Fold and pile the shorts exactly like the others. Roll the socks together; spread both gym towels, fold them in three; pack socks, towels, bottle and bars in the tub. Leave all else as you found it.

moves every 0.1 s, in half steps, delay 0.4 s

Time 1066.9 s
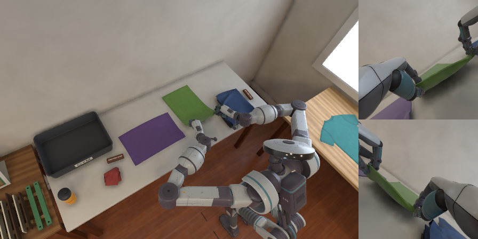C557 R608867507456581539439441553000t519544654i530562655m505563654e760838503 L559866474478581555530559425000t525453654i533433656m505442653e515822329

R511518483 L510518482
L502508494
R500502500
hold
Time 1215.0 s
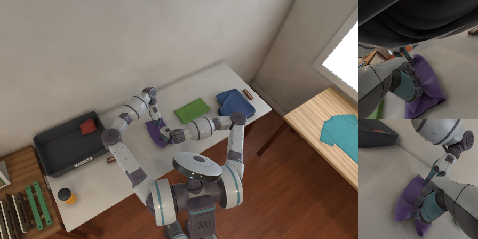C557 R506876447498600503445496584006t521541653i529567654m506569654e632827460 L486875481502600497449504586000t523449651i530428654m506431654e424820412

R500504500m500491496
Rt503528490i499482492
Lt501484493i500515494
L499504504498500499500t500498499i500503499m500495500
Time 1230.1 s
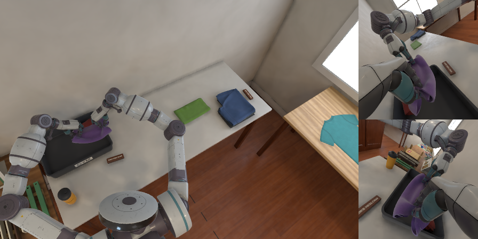C557 R399831445496600497414495450003t527542654i531566656m505565654e519816429 L365831425505600503414506449005t514457652i529434653m507429656e326797304

B497512506
B498508504
B499505503
hold
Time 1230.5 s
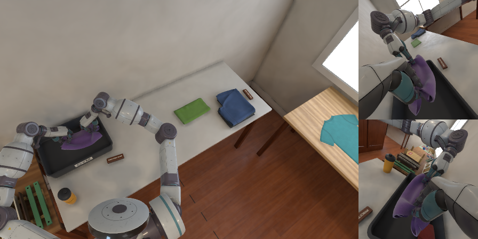C557 R385831434496600497416495446003t527542654i531566656m505565654e506816423 L351831413505600503416506446004t514457652i529434653m507429656e317797291

hold
hold
hold
hold
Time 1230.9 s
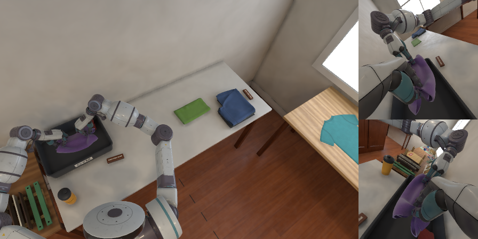C557 R378831429496600497417495445003t527542654i531566656m505565654e501816421 L345831407505600503417506445004t514457652i529434653m507429656e314797286

hold
L500500500
hold
hold
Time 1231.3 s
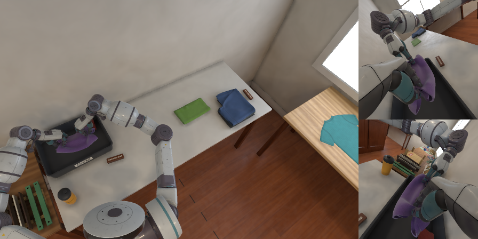C557 R378831429496600497417495445003t527542654i531566656m505565654e501816421 L345831407505600503417505445004t514457652i529434653m507429656e314797286

hold
hold
hold
hold
hold
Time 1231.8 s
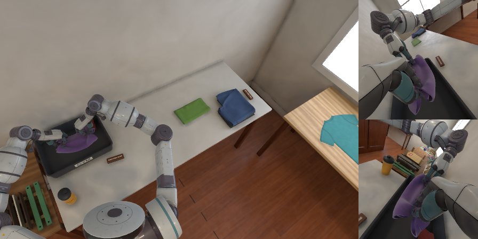C557 R378831429496600497417495445002t527542654i531566656m505565654e501816421 L345831407505600503417505445004t514457652i529434653m506429656e314797286

hold
hold
hold
hold
hold
hold
hold
hold
hold
hold
hold
hold
hold
hold
hold
hold
Lm500513494
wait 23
R500504500 L498504499
R496522499 L494522498
R492542501 L488542498
R489554501 L486556498
R489556501 L486556498e494524492
R490554499 L488554498e495518493
R492552501 L490550497e495520493
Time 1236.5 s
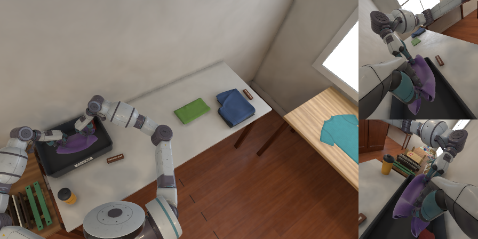C557 R377834429496600497417495445003t527542654i531566656m505565654e501817421 L344834407505600503417505445004t514457652i529434653m506429656e314798285

R494550500e501520498 L491550498e495522493
R494552500e501520498 L493552499e497522495
R496550502e501520498 L494550500e497520495
R497552500e501524498 L496552499e498522496
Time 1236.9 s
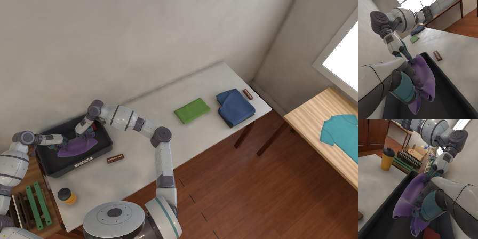C557 R374845429496600497417495445003t527542654i531566656m505565654e500823421 L341845407505600503417506445004t514457652i529434653m506429656e312804284

R496550502e501524498 L493550499e498522496
R496548502e500522497 L493548499e498522496
R498540499 L496538499e498518496
R501526498 L500524497e498510496
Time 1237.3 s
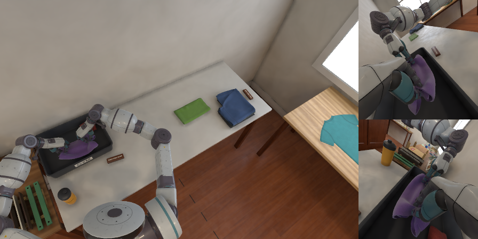C557 R373856429496600497417495445003t527542654i531566656m505565654e500828420 L340856406505600503417506444004t514457652i529434653m506429656e312809283

R504518498 L501518496e498508493
R504516498 L501518496e498506496
R503520497 L501520496
R501522498 L500520497
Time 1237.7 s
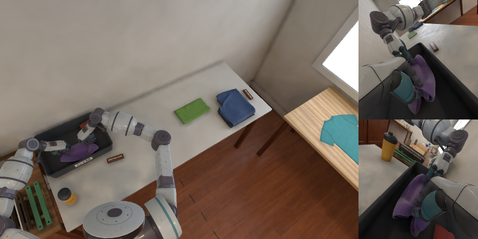C557 R372866428496600497417495445003t527542654i531566656m505565654e500833420 L339866406505600503417506444004t514457652i529434653m506429656e311813283

R503518497 L500518497
R504514495 L504514495
R504512495 L505512494
R504512495 L504512495
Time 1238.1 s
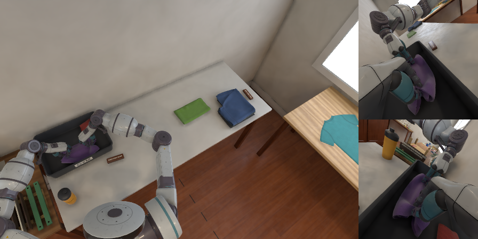C557 R373869428496600497417495445003t527542654i531566656m505565654e501835419 L339870405505600503417505445004t514457652i529434653m506429656e311815282

R503512497 L500512497
R502510501 L499510502
R500508503 L499508502
R499510504 L499508502
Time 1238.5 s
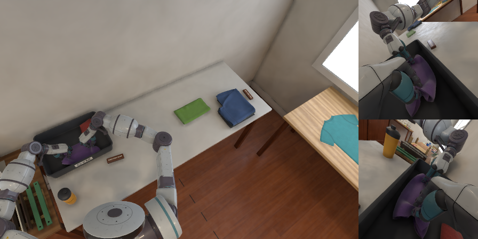C557 R373873427496600497417495445003t527542654i531566656m505565654e502837419 L340873405505600503417505444004t514457652i529434653m506429656e311817281

R499512504 L499510502
R500512503 L497510503
hold
R500504500
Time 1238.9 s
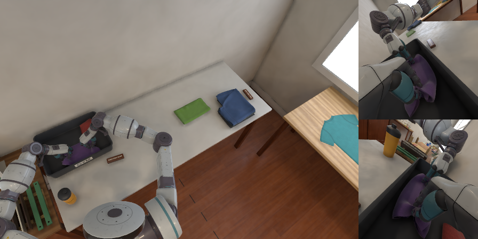C557 R373874427496600497417495445003t527542654i531566656m505565654e502838419 L340874405505600503417506444004t514457652i529434653m506429656e311818281

R500504500501498498500
hold
hold
R502504501500500500500i497480492 Li500513494
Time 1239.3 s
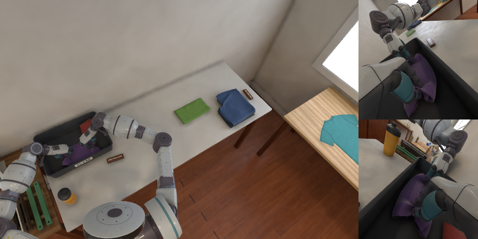C557 R373875427496600497417495445002t527542654i531566656m505565654e502839419 L340876405505600503417506444004t514457652i529434653m506429656e311819282

R503504503t496518493i498491496m501501499 L498502499t509485496i500503498m500504497
R505504504t496495499i501512501m501512500 L496502499t507506500i501485501m500488499
R503502505t497479500i503524500m500527502 L494502498t507521501i500479501m500481499
R505502504t496477500i502526498m500523500 L494500498t505523501i500481501m500484499
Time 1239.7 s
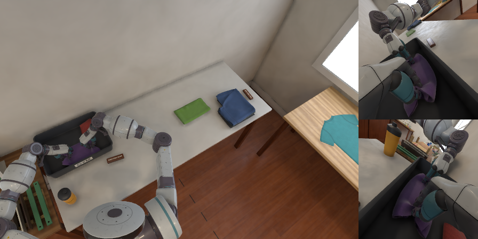C557 R373875427496600497417495444003t527542654i531566656m505565654e502838419 L340876405505600503417506444004t514457652i529434653m506429656e311819282

R505500504t497479499i501520498m500516500 L495500496t502518500i500483500m500486499
R506500502t499487498i500508499e507494501 L495500496t500506500i500491500m500493500
R506500502t500495499i500501500e507494501 L495500496t500501500
R505500504t500502500e506496500 L494500498t500499500
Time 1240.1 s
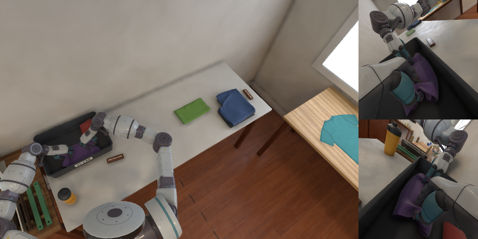C557 R374876428496600497417495444031t522532654i529583656m506584655e502839419 L339876404505600503417505444032t521469653i530418654m506415655e311819281

R505500504t501505501 L493500496
R505500504t501506501i500499500m500499500 L494500495
R507500504t501507500i500497500m500498500 L495500496
Rt500509499i500495499m500497499 L495500496
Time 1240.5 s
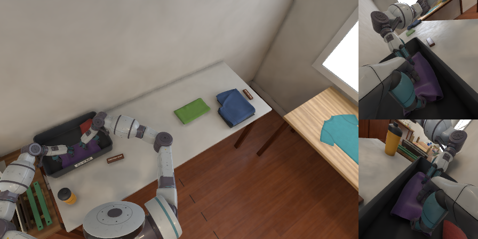C557 R375876429496600498417495444058t521516652i530595654m506594655e503838419 L338876404505600503417505444053t522479653i530406654m506405654e310819280

R505500504t500506499m500497499 L494500498
R505500504t500502500i500498500m500497500 L494500498
R506500505 L495500496
R506500502t500498501 L495500496
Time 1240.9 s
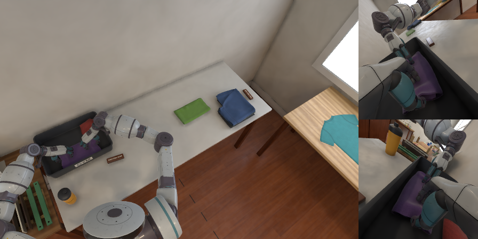C557 R376876430496600497417495444049t522524653i530593654m506593654e504838419 L337876403505600503417505444053t522479653i530406654m506405654e310819280

R506500502m500499500 L495500496
R503500503 L496500499
Rm500499500 L497500497
R502500501
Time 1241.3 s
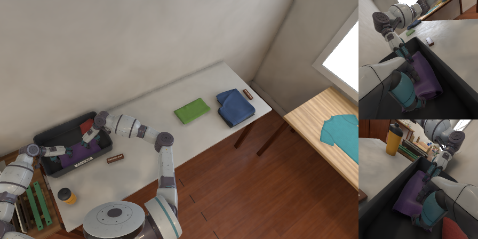C557 R377876430496600497417495444042t522527653i530590654m506590654e505838419 L336876402505600503417505444053t522479653i530406654m506405654e310819279

hold
R500500500
hold
R500498500 Lt500502500i500498500m500498500
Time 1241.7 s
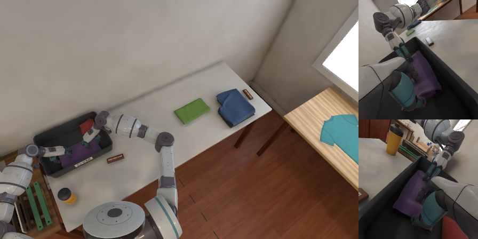C557 R378876431496600497417495444043t522526653i530590654m506589654e506838419 L335876402505600503417505444053t522479653i530406654m506405654e310819278

R500488500t500497500i500503500m500503500 L500488500t500505500i500494500m500495500e500488497
R498472499t500492500i500508500m500509500 L500472500t500507500i500492500m500493500e500480497
R498454499499500502500t500489500i500511500m500513500 L500452500e500476497
R500440500t500491500i500509500 L500440497e500476494
R504428501499500502500 L501426496501500498500e498474493
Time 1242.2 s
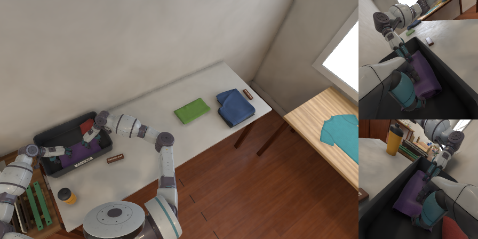C557 R378875431496600497417495444043t522526653i530590654m506589654e506838419 L335876401505600503417505444055t522480653i530405654m506404654e310819278

R507416501497500503500 L501416496503500497500e498470493
R510412501497500503500 L500414494503500497500e500466494
R512414502497500503500 L500414494501500496500e501468496
R514424502497500503500 L502422494501500496500e501472496
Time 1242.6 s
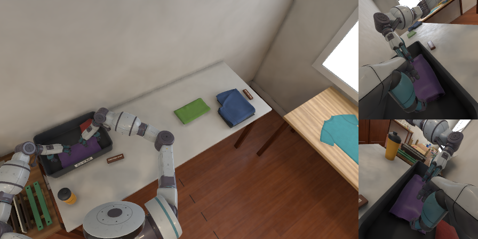C557 R378865431495600497417494444066t521515653i530601654m506601654e505834420 L335865401505600503417506444067t522486653i530398654m506398654e310814278

R514436502e509470502 L502434494e503476497
R512450502499500502500e507474501 L500448497501500498500e501480498
R510462501e506482500 L500464497501500498500e501486498
R506486500e503494500 L500486497e500494500
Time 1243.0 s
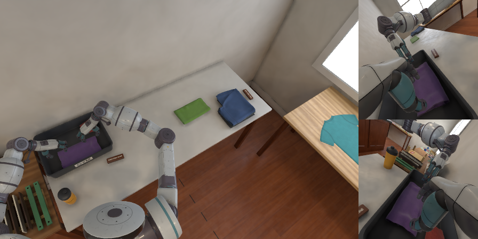C557 R380849431493600495417492444068t521514653i530602654m506602654e506827421 L335849400507600505417508444067t522486653i530398654m506398654e309807276

hold
R499502502
hold
hold
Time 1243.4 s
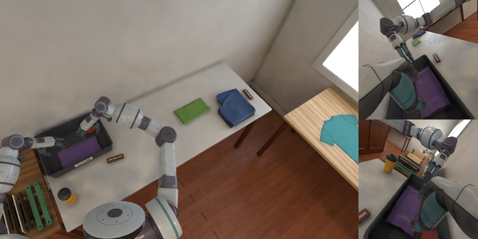C557 R383837431491599495418490444068t521514653i530602654m506602654e507822421 L336837399508599506417510444067t522486653i530398654m506398654e310803276

B500499500
B500498500
B500496500
B499494500
B499492500
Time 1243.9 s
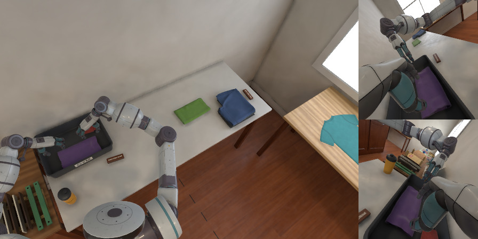C557 R383837431492599494418490444068t521514653i530602654m506602654e507822421 L335837399509599506417510444067t522486653i530398654m506398654e310803276

L502498501 B499491500
B499490500
B498488500
B498487500
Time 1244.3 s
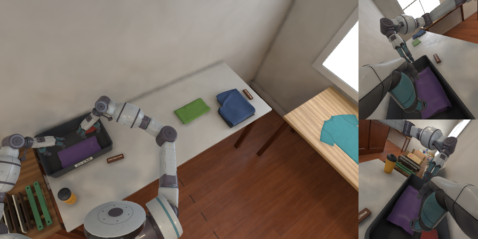C557 R384837432492600494418490444068t521514653i530602654m506602654e509822422 L337837400509599506418510444067t522486653i530398654m506398654e311803276

B498485500
B498483500
B498482500
B498481500
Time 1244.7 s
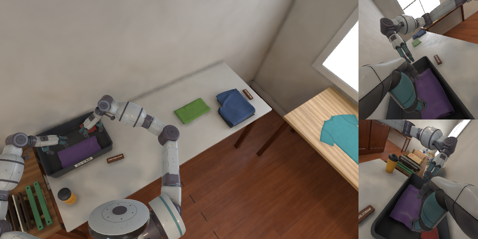C557 R388837434492600494418490444068t521514653i530602654m506602654e513822424 L340837402509599506418510444067t522486653i530398654m506398654e315803278

B498479500
B498477500
B497476500
B497475500
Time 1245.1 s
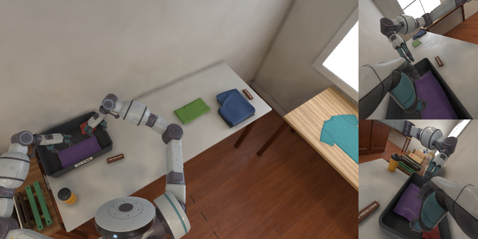C557 R394837437492600494418490444068t521514653i530602654m506602654e519822427 L347837405509599506418510444067t522486653i530398654m506398654e321803282

B497474500
B497473500
B497471499
B496470499
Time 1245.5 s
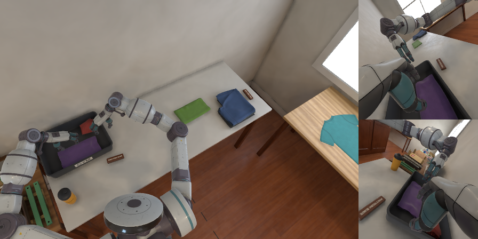C557 R402837441492600494418490444068t521514653i530602654m506602654e527822431 L355837410509599506418510444067t522486653i530398654m506398654e330803286

B496469500
B496468500
B496466500
B496465500
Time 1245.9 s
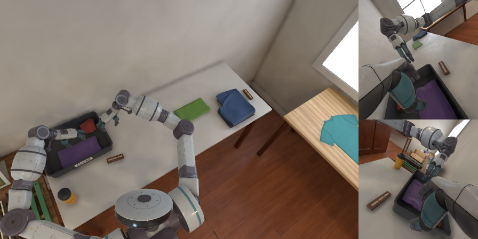C557 R413837447492600495417490444068t521514653i530602654m506602654e538822437 L366837415509599506417510445067t522486653i530398654m506398654e340803292

B496465500
B496464500
B496463500
B496463500
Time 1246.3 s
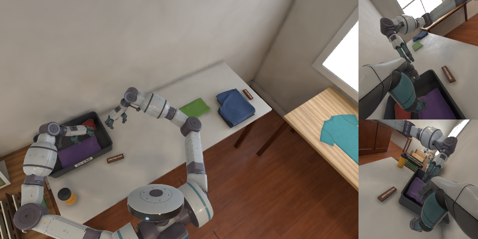C557 R425837453492600495417490444068t521514653i530602654m506602654e550822443 L378837421509599506417510445067t522486653i530398654m506398654e353803298

B496462500
B496461500
B495460500
B495460500
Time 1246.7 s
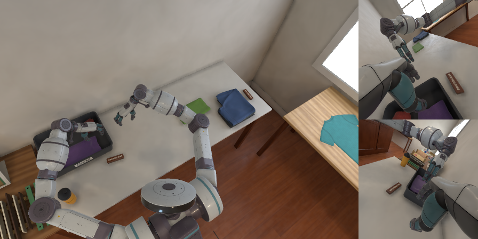C557 R439837460492600494417490444068t521514653i530602654m506602654e564822450 L392837428509599506417510445067t522486653i530398654m506398654e366803305

B495460500
B495459500
B495459499
B496458500
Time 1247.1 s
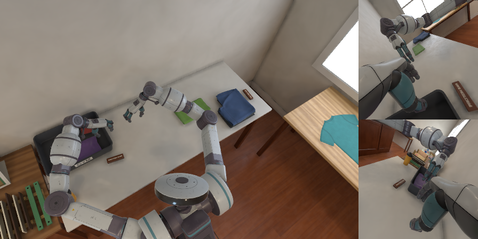C557 R452837467492600494417490444068t521514653i530602654m506602654e579822458 L405837435509599506417510445067t522486653i530398654m506398654e381803313

B496458500
B495458500
B495458499
B495458500
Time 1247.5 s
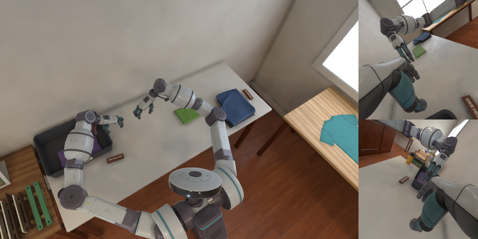C557 R470837476492600494417490444068t521514653i530602654m506602654e595822466 L423837444509599506417510445067t522486653i530398654m506398654e397803321

B495458500
B495458500
B495458500
B495459500
